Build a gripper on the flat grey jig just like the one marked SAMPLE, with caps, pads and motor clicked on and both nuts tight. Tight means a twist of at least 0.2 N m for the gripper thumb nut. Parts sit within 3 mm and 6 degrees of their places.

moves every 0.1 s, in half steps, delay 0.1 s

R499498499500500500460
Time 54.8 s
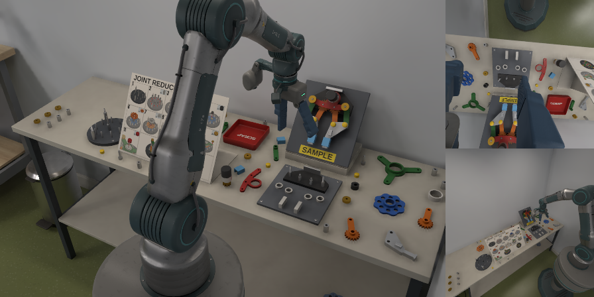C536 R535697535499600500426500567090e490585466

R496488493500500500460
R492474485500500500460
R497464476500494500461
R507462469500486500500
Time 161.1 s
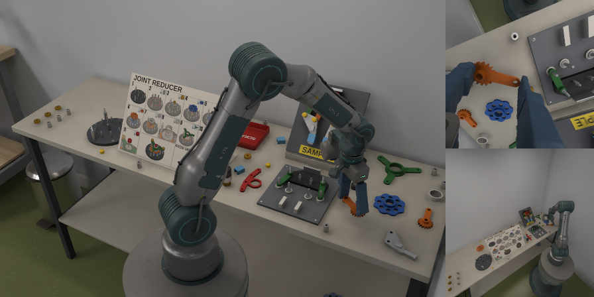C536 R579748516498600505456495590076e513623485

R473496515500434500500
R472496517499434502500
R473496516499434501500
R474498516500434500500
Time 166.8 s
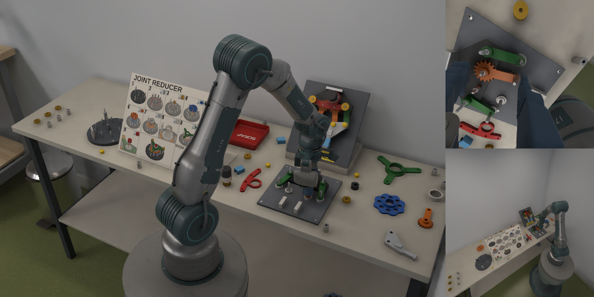C536 R556756532500600496469496405082e504622495

R550474492500554500500
R563486489499566503500
R565492488500568500500
R564496489500570500500
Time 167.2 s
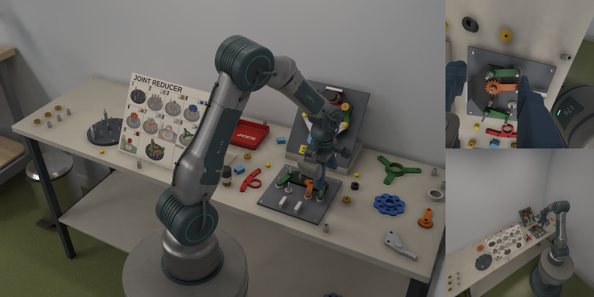C536 R565750531498600496439495421086e507623493

R562496489501568499500
R563496491500568500500
R563498489500568500500
R564498489501568498500
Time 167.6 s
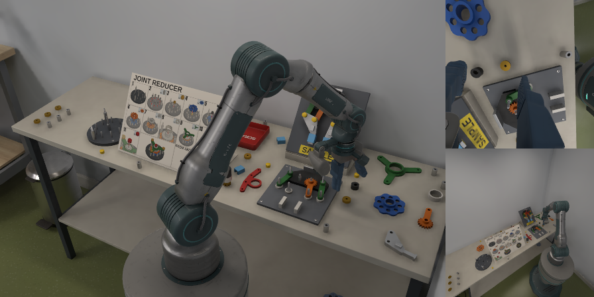C536 R579750528496600497409495460086e516627493

R564498490501568498500
R563498491500570498500
R563498491500570498500
R563496491502568498500
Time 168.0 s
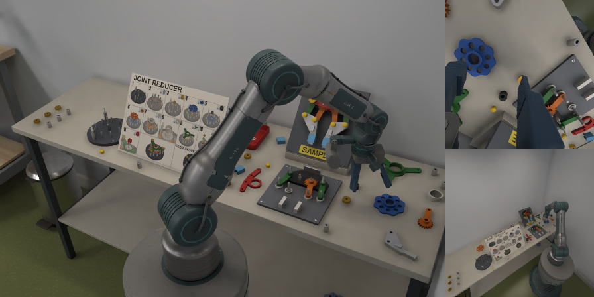C536 R592750527495600499400495508086e524632493

R563496491502568498500
R564498491502568499500
R565498491502568499500
R566498491501568497500
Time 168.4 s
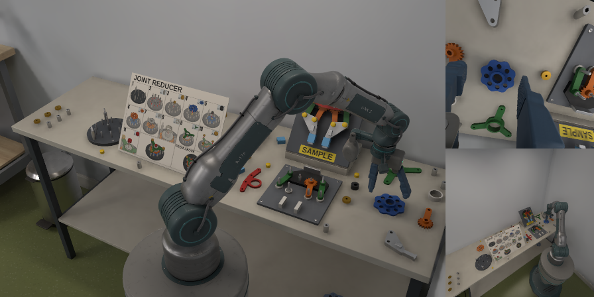C536 R606750525495600502416495555086e532638492

R563496491500568497500
R563496491501568499500
R564496490501570498500
R565498490501570498500
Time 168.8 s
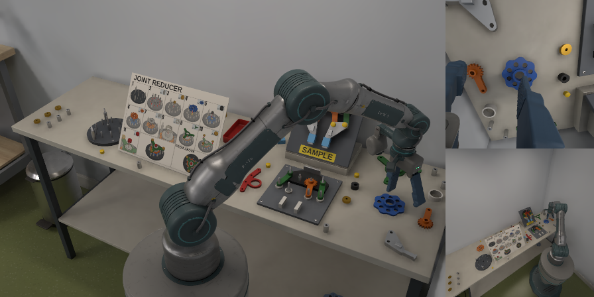C536 R620750523497600504452495588086e540646491

R564498491501568498500
R563500489500568498500
R564500490500568498500
R562504490500568498500
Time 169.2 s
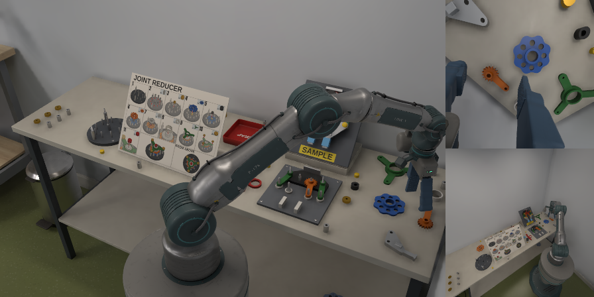C536 R634750521499600505500495600086e548655491

R557508491500562498500
R544512493501548498500
R526514497501530497500
R510508498501514497500
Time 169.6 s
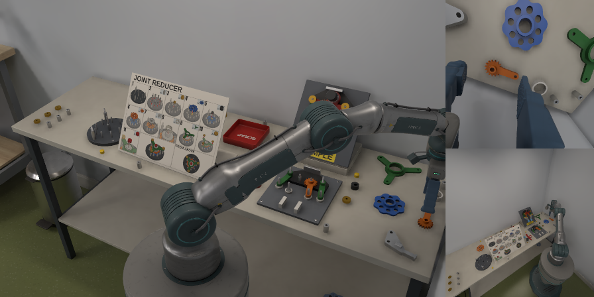C536 R646752519501600504542495591086e555668491

hold
hold
hold
hold
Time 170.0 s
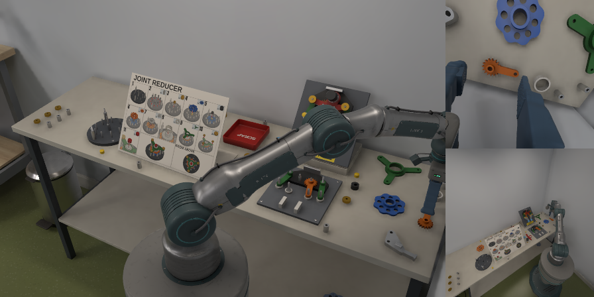C536 R648754519502600505548495588086e556669491

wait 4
R498512501
R501530502
R501548502498502501500
R498552501
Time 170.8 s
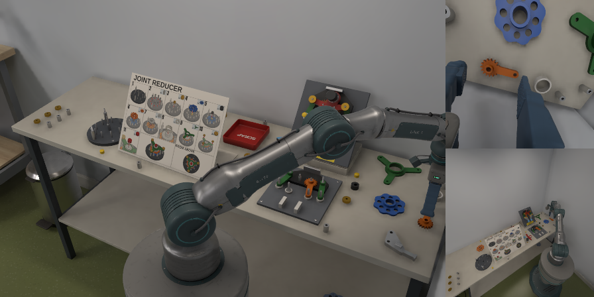C536 R648757519502600505547495588086e557671491

R497542499
R495528498
R496514497
hold
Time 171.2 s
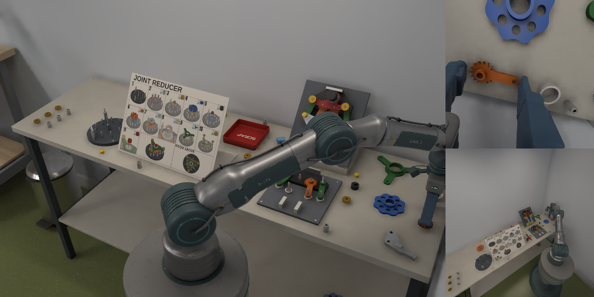C536 R648766519502600504548496588086e558675492

R496498497
R496498497502500499483
hold
hold
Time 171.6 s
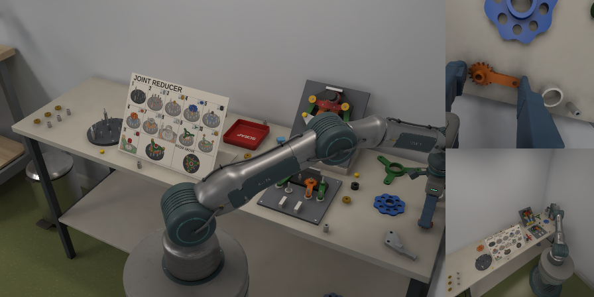C536 R648767519502600505548495587086e558675491

hold
hold
R496498502
hold
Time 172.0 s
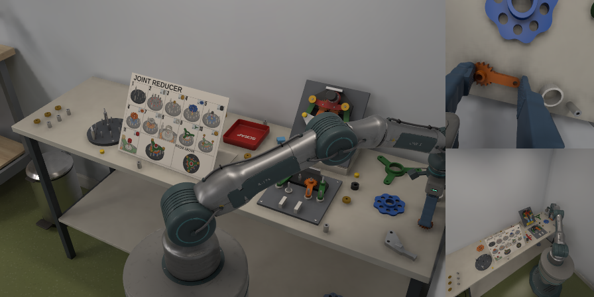C536 R648767519502600504548495588076e558675491

R496498502500500500504
hold
hold
R497496499501500497500
hold
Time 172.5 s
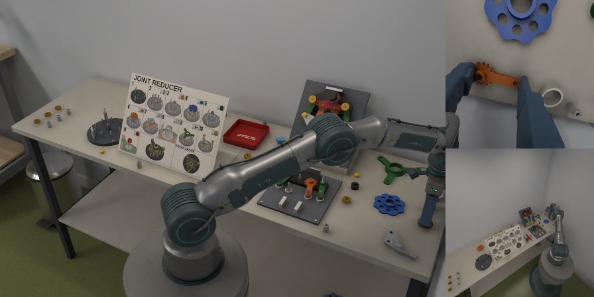C536 R648767519502600504548496588076e559676492

hold
R497498499
hold
hold
R497480499
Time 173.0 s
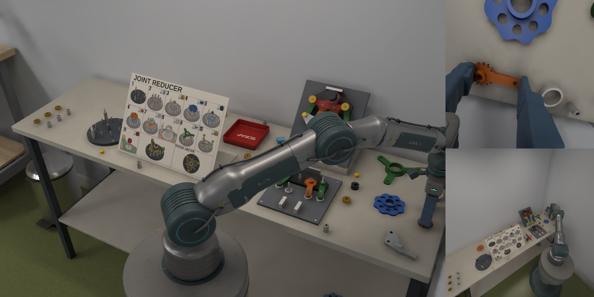C536 R648767519502600504548496588076e558675492

R496460500
R490432499500496500500
R481420494500492500500
R467422488500484500500
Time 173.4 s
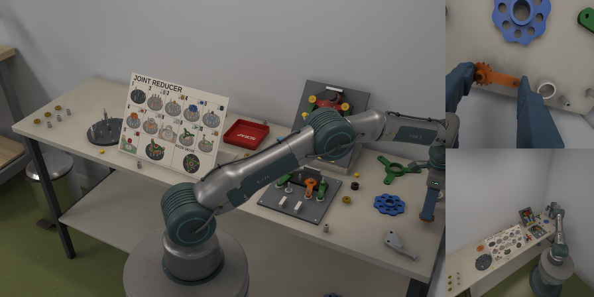C536 R647758519503600504546495588076e557671491

R447438484501474502500
R427464486499460503500
R413484488498448501500
R404494495498438501500
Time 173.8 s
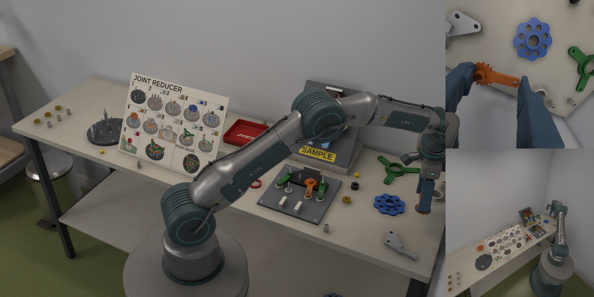C536 R634748516502600505521495598076e546652488

R402494502498436502500
R404496508498434502500
R406498511500434502500
R407496514500434502500
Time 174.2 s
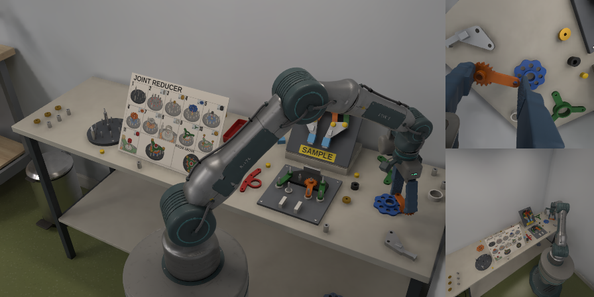C536 R617748517500600505479495598076e537642488

R406496516499434502500
R409496517499432502500
R408498517499432502500
R408496517499434502500
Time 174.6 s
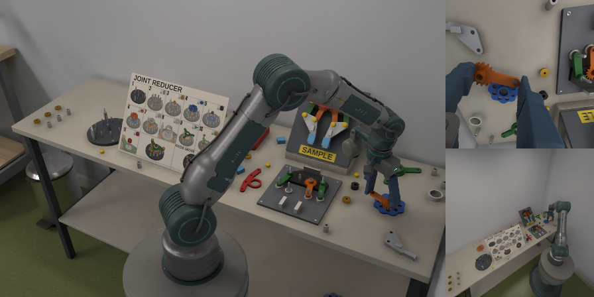C536 R596748520497600504432495573076e524631489

R409496518499434501500
R410496518498434501500
R412498519498434501500
R412498521498434501500
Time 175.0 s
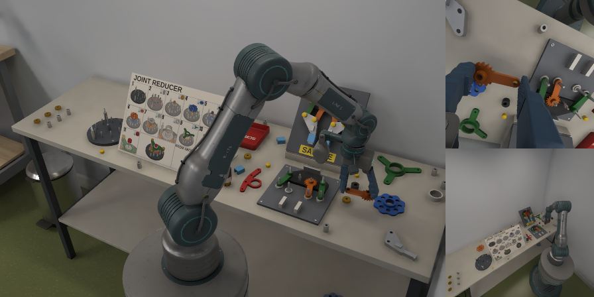C536 R580748523496600502408496539076e516626489

R412496520501434502500
R413496521500434502500
R414496522500434500500
R415498526498434500500
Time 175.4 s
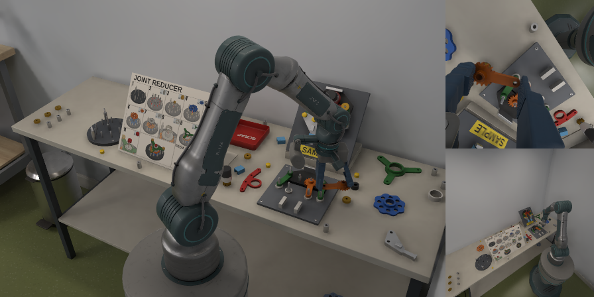C536 R562748528496600499400496492076e506621490

R417498528500434502500
R425498533499438502500
R436498537500444500500
R450504541500452500500
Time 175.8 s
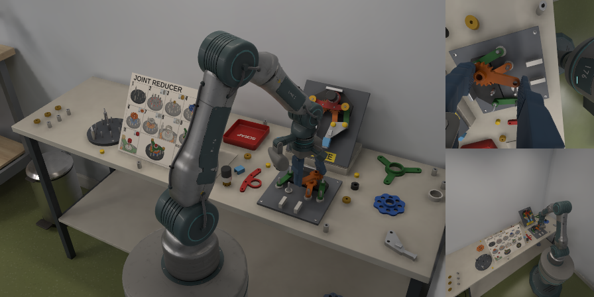C536 R546748534497600497414495449076e497618491

R462512542501460503500
R479522529500474503500
R491524513501488501500
R497516503
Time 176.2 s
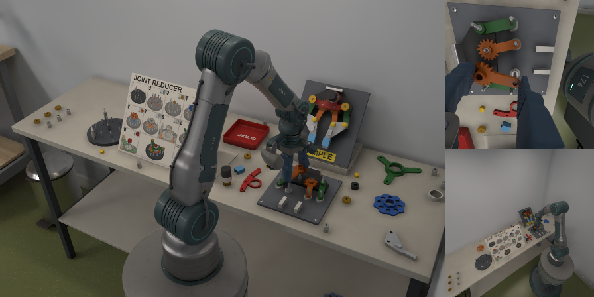C536 R540752542497600495430494429076e496619496

hold
R499498499
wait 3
R500498497
hold
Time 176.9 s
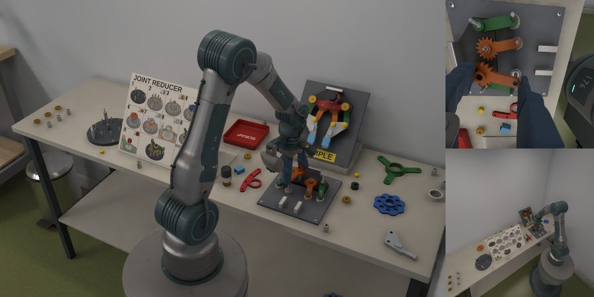C536 R540753542497600496430495429076e497620497

R500498497
hold
hold
R500500497
R500504497
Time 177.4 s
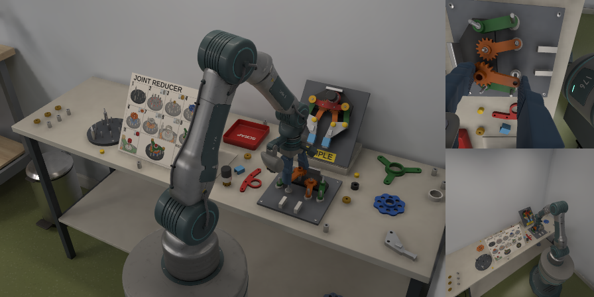C536 R540753541497600496430495429076e497620497

R500508497500498500500
R500508497
R499508499
R499508499
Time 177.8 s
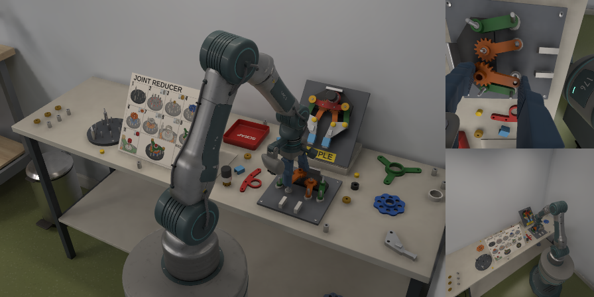C536 R540755541497600496431495428076e498620498

R499510499
R499510499
R499508499
R499508499
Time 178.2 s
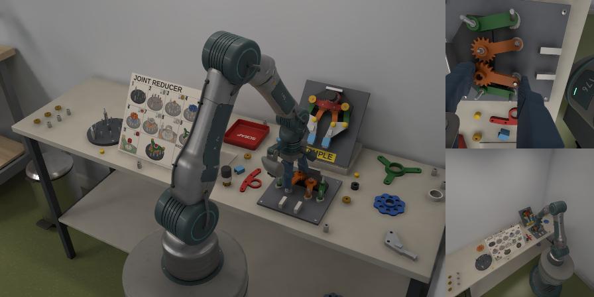C536 R540758541497600496431495428076e499621499

R499508499
R499508499
R499508499
R499508499
